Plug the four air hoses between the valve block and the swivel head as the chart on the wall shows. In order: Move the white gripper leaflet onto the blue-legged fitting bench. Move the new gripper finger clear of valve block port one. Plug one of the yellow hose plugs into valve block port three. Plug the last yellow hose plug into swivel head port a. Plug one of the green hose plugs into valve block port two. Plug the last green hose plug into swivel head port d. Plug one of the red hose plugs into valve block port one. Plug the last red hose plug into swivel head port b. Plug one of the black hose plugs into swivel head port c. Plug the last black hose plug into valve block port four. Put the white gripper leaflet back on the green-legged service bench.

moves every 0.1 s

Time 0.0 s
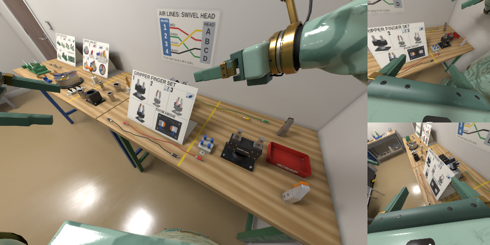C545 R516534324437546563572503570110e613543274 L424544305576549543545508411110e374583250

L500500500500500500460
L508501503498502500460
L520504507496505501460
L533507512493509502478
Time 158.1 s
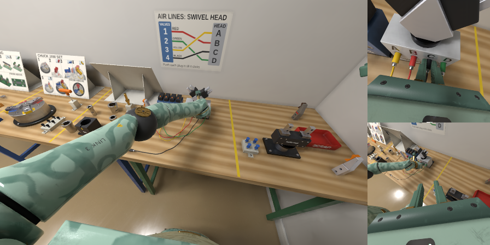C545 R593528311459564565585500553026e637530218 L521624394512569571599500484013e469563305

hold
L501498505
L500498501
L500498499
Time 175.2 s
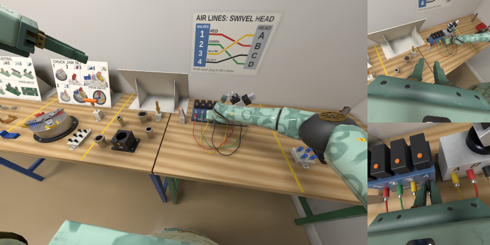C545 R545626378514575564599494485013e580556292 L432529333557564551567500426026e364531256

R502500512500499494500
R502500512502499503500
R502500511504499510500
R502500511504499509500
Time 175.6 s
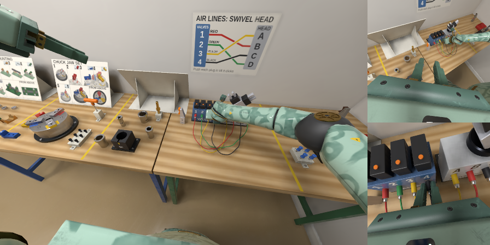C545 R545626380512576564599497486013e580557293 L432529333557564551567500426026e364531256

hold
R501499507
hold
hold
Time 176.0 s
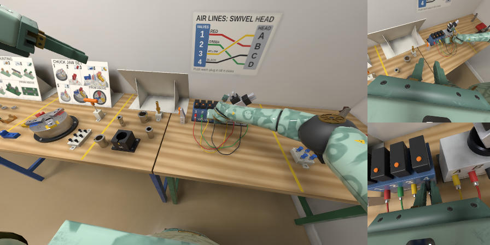C545 R545626380509576565599500486013e581558292 L432529333557564551567500426026e364531256

hold
R500498504
R500498502
R499498500
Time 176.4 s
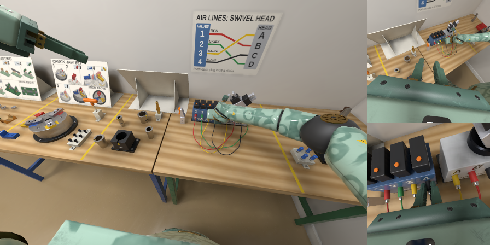C545 R545626379509575565599500486013e581557291 L432529333557564551567500426026e364531255

R499498498
hold
hold
hold
R499498499
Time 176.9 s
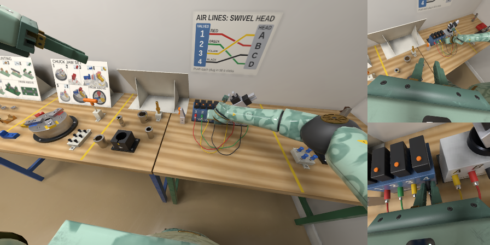C545 R545626379509575565599500486013e582557291 L432529333557564551567500426026e364531255

R499498500500500500513
hold
hold
hold
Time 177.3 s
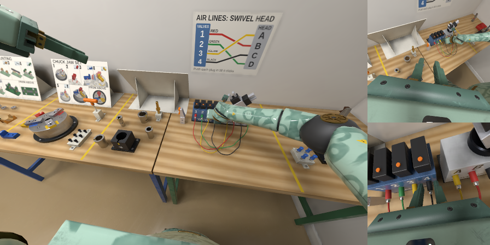C545 R545626379509575565599500486026e582557291 L432529333557564551567500426026e364531256

R501498498 L500500500500499500522
R500488492 L497501503501495499500
R499476484e515479499 L494502507501491497500
R500465477500499500500e522470496 L490504511502487496500
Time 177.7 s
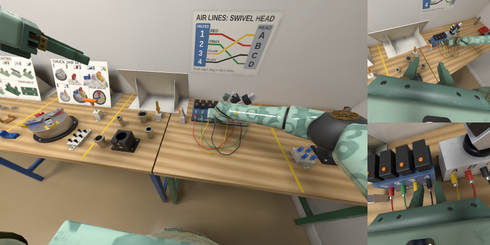C545 R545621376509575566599500486026e585553290 L431530335555563556572499431048e364532255

R503458472500498500500 L488506514502483496500
R509454472501495500500 L487506515502482496500
R516454474501492500500 L487505515503482495500
R519454476501491500500 L487505515503481495500
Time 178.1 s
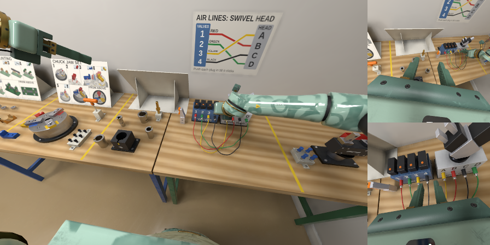C545 R547605366506574567600500491026e599540285 L426532341544559568585496448048e363535253

R520454477501491500500 L487506514502481496500
R520454477502491500500e534475469 L486506514502482496500
R520454476502490500500e533477466 L486506514503482495500
R520454476501490500500e530481464 L486506514503481495500
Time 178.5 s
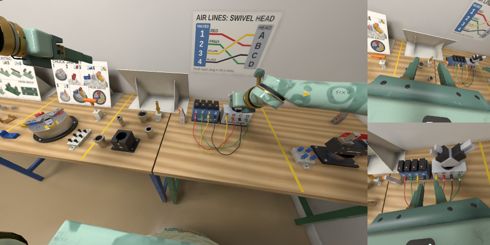C545 R556583355495571570600501507026e614529272 L419536348526553581597490476048e363536253

R521454476501491501500e527482462 L486506513502481496500
R520454476502491501500 L486506513502481496500
R520454476502490500500 L486506514502482495500
R520453476501490500500 L486507514502482495500
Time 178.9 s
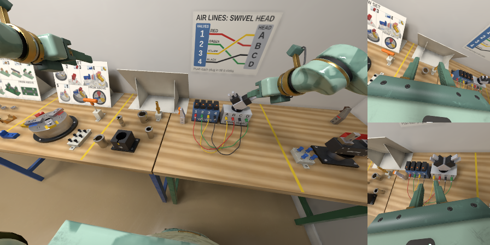C545 R564566346486570570598501519026e625523255 L414538353508550586599484500048e364534256

R520454476501490500500 L485507513502481495500
R521455475502490501500 L486507512503481496500
R523458472502490501500 L486506512503481496500
R526463469501490500500 L486506512502482495500
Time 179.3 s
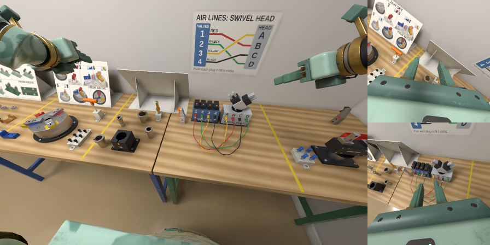C545 R574544334474567569594501534026e632523240 L406542359485547587593476529048e366531261

R529468466501490500500 L486507512502482495500e508488515
R531473464502490501500 L485508512502481496500e510486517
R532477463502491501500 L486507511502481496500e512484518
R528483467501492500500 L487508511501482495500e514479517
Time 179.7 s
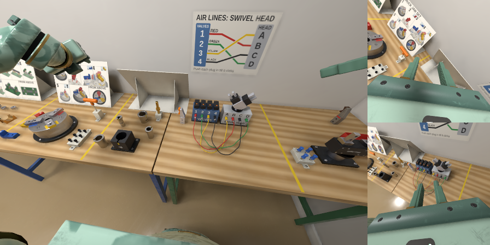C545 R585534321465565567589500546026e636529224 L401545364468547582581470549048e370526268

R521486474501493500500 L486507511502482495500e516477517
R513492484 L485507511502481496500e517479518
R506496492500498500500 L486508511502482496500e518484519
R503498497 L486508511502482496500
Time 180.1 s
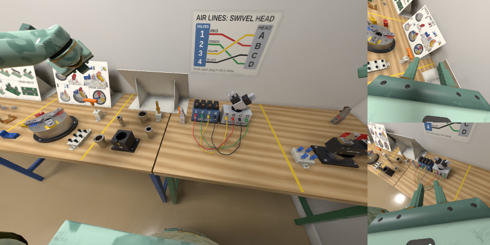C545 R593529311460564566585500553026e636533218 L394548370448547571560462570048e377517276

L486508511502482495500
L487508510502482495500
L488508509501482495500
L488508509501481496500
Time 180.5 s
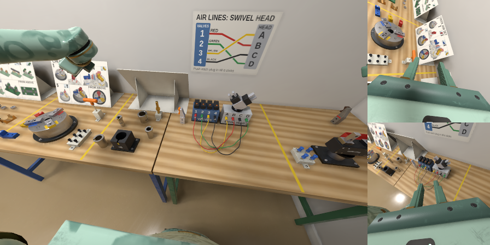C545 R593528311460564565585500553026e636533218 L388552374434550556536456582048e385515284

L488508510502481496500
L488508510502482495500
L488508509502482495500
L488508509502482496500
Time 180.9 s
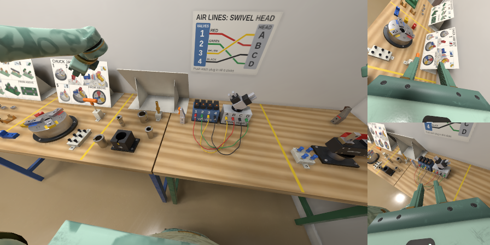C545 R593528311460564565585500553026e636533218 L383555378424554537509453588048e394517293

L488508509502483496500
L491507508502485496500
L493506506502488497500
L495503503501493498500
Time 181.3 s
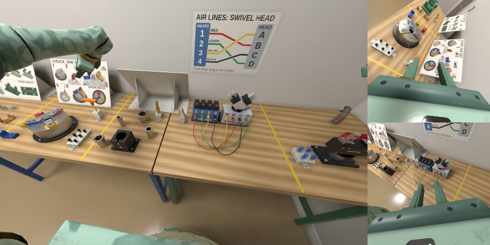C545 R593528311460564565585500553026e636533218 L378558382421557521486450586048e404521301

L497501501500497499500
hold
hold
hold
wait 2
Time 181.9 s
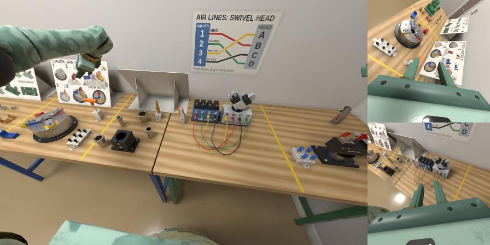C545 R593528311460564565585500553026e636533218 L378559382421558518483450585048e405522302

hold
L499499500
hold
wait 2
B501498496
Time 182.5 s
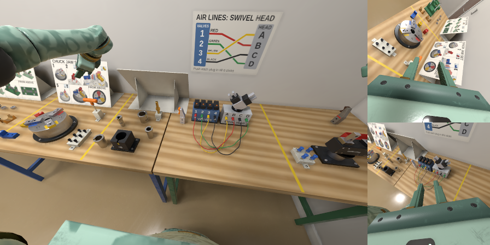C545 R593528311460564565585500553026e636533218 L377559382421558518483450585048e405522302

B503493483
B506485466
B508477451
B509472441
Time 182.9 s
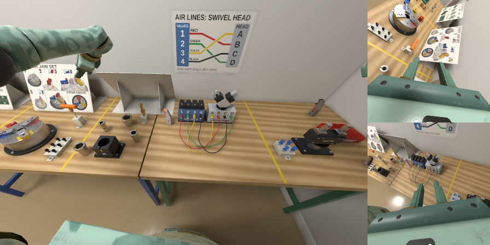C545 R593528311460564565585500553026e635533221 L378559382421558519483450585048e402522299

B510470435
B510470436
R498499499 B509473442
B507478454
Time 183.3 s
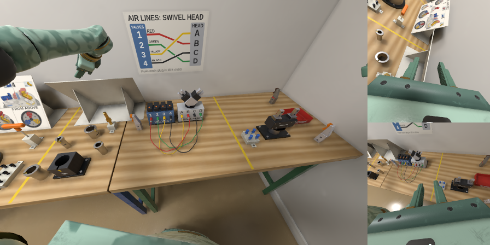C545 R593529311459564565585500553026e635533220 L377558382421558518483450585048e402522300

B505486470
hold
hold
hold
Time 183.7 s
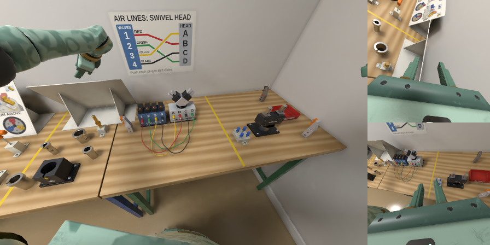C545 R593528311459564565585500553026e636533218 L377559382421558518483450585048e405522302

hold
hold
hold
hold
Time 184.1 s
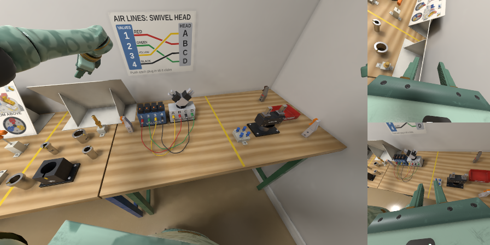C545 R593529311459564565585500553026e636533218 L377558382421558518483450585048e405522302

hold
hold
hold
L501511498
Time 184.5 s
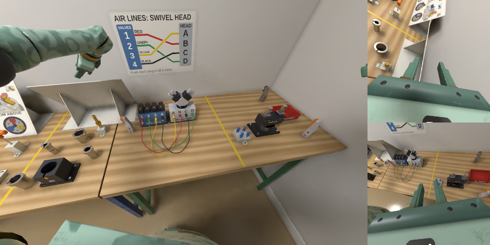C545 R593529311460564565585500553026e636533218 L377559382421558519483450585048e405522302

L500522497
L499517498
L500505499
L501500499
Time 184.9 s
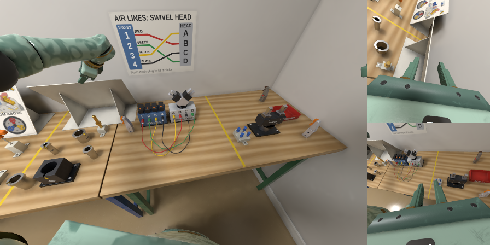C545 R593528311460564565585500553026e637533218 L378565382421558518483450585048e404524302

hold
hold
hold
L491506502
L483512504
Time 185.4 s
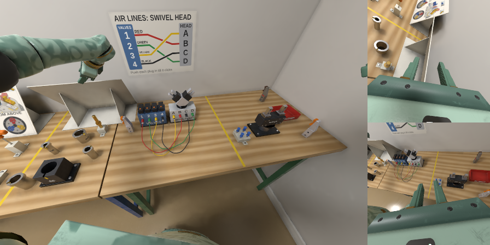C545 R593528311460564565585500553026e636533218 L376566382421558518483450585048e404525302

L478516504500499500500
L478515504
L480513504
L482513504
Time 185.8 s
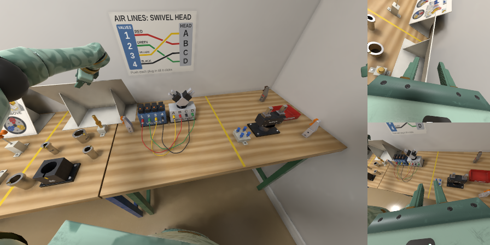C545 R593528311460564565585500553026e636533218 L367572384421558517482451585048e403531303

L483513504
L484512504
L489507502
hold
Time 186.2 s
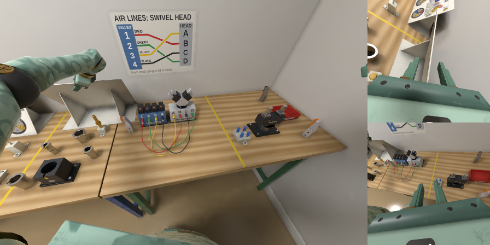C545 R593528311460564565585500553026e637533218 L361577385420558518483450585048e404536304

hold
L501499499501500500483
L500500500
L499500500500500500500
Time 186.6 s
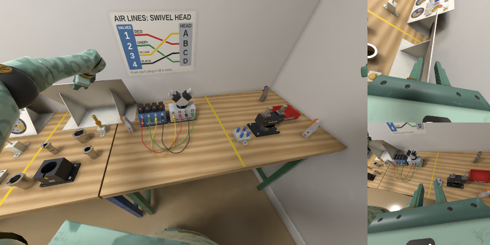C545 R593528311460564565585500553026e636533218 L361577385420558518483450585031e404536304

hold
hold
L500499499500500500469
hold
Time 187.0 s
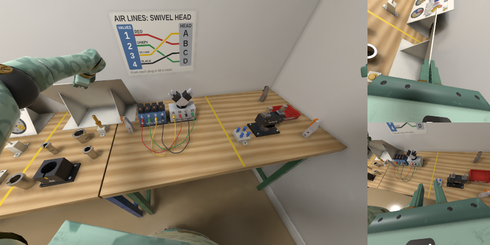C545 R593528311460564565585500553026e636533218 L361577385421558518483450585003e404536304

hold
L500500500
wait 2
L500478500
L501455500
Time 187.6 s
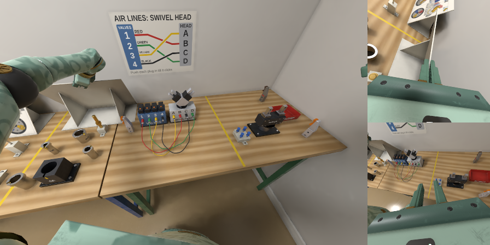C545 R593528311460564565585500553026e637533218 L361574385421558518483451585003e404534304

L506444499
L512446496
L517448494
L522450492
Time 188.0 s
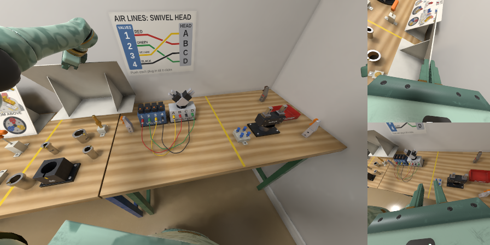C545 R593528311460564565585500553026e636533218 L364554384421559517483451585003e405522302

L525453489501501501500
L528457486501503501500
L528465482502509500500
L527474480501515499500
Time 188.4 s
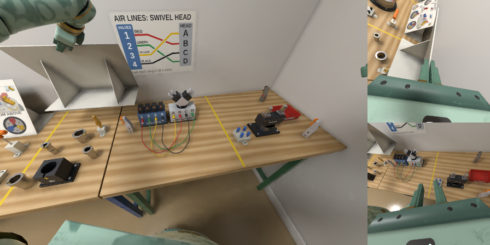C545 R593529311460564565585500553026e636533218 L377534378422558523489451586003e403510296

L523485480501518500500
L521494481501519500500
L520498482500519500500
L519499483500519499500
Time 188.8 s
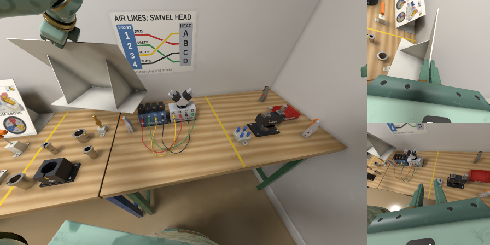C545 R593528311460564565585500553026e637533218 L387531371432558544513451586003e390506284

L519499483501519500500
L518499482501518500500
L519499482500518500500
L519499483500519500500
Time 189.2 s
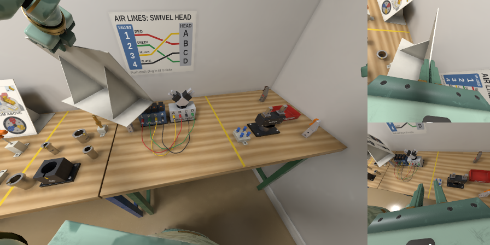C545 R593528311459564565585500553026e637533218 L394531364444558560534450580003e380510275

L520499484500519500500
L520499483500519499500
L520499483501519499500
L520499483501519500500
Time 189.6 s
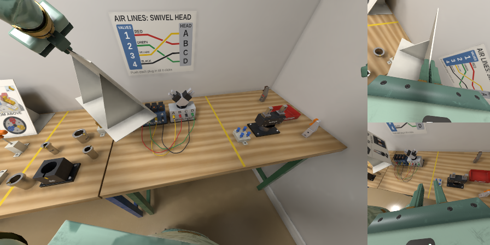C545 R593528311460564565585500553026e636533218 L402531358464559573555451567003e372517267

L520499484501519500500
L521499484501519500500
L521499484501519500500
L522499484500519500500
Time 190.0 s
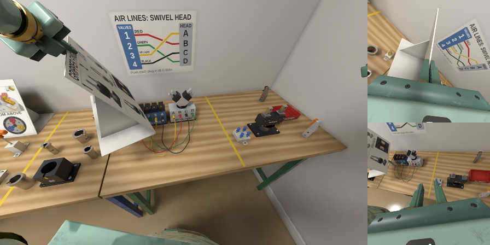C545 R593528311460564565585500553026e636533218 L412531350489558580574451546003e368524261

L523499484500519499500
L523500484501519499500
L523500484501519499500
L524499484500519500500
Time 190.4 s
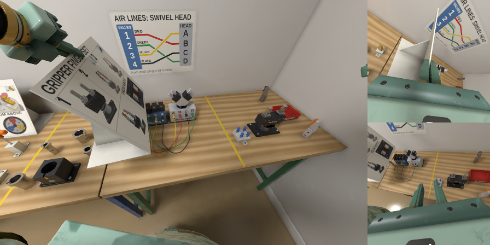C545 R593528311460564565585500553026e637533218 L422531344513558580584450523003e365529257

L524499484500519500500
L524499484501519499500
L523499484501519498500
L520499485500517498500
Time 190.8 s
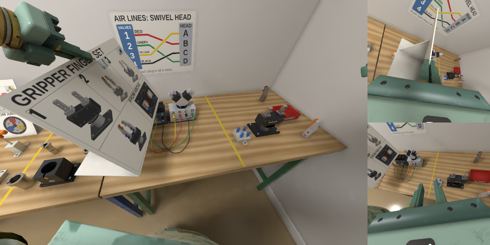C545 R593528311460564565585500553026e636533218 L431531338533558574587450501003e364532255

L513499491500511498500
hold
hold
hold
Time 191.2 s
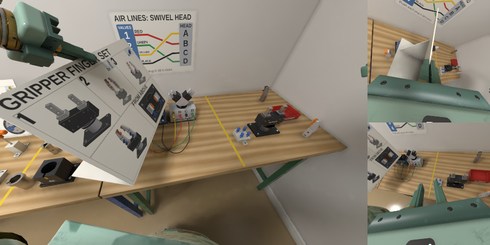C545 R593528311460564565585500553026e636533218 L436531335543557570585449489003e364532255

L510499493499508499500
L520499488499516498500
L524499486500519497500
L525500486500519498500
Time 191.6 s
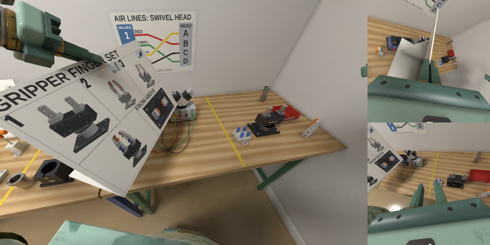C545 R593528311460564565585500553026e636533218 L443531331557557560581447474003e364532255

L525499486499519498500
L526499487499519498500
L527499488499519498500
L528499488499519498500e507486512
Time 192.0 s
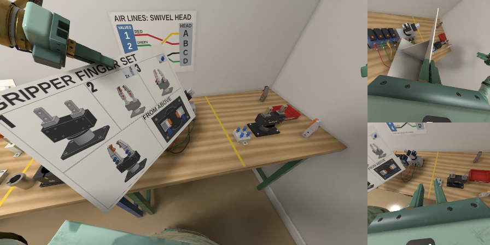C545 R593528311460564565585500553026e636533218 L454531326572556540569445452003e366529260

L528499488499518498500
L528499488499518498500
L530499489498519499500
L530499490498519499500
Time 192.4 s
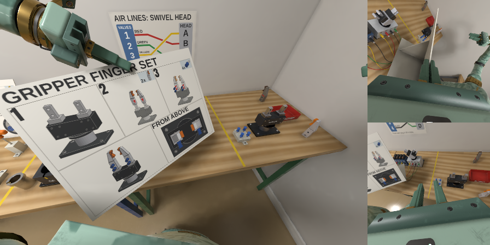C545 R593528311460564565585500553026e636533218 L465531322581555520554443438003e370523267

L531499490498519498500
L532499490498519498500
L533500491498518499500
L534502492497518499500
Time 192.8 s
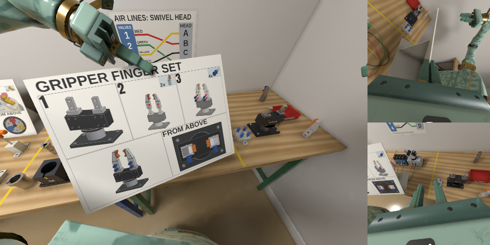C545 R593528311460564565585500553026e637533218 L481531318584554492531441425003e380518280

L538510494497517499500
L541518496497514499500e535498533
L539528501496507499500e530505528
L534536505496502499500e525510523
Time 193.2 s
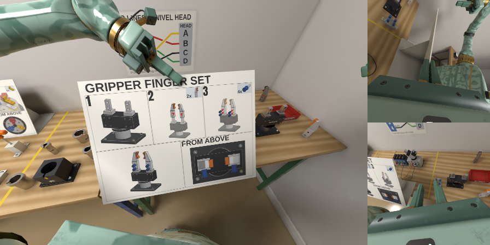C545 R593529311460564565585500553026e636533218 L498539317581552473515438423003e393518293

L528541508
L523543510498500501500
L516546508
L508548504
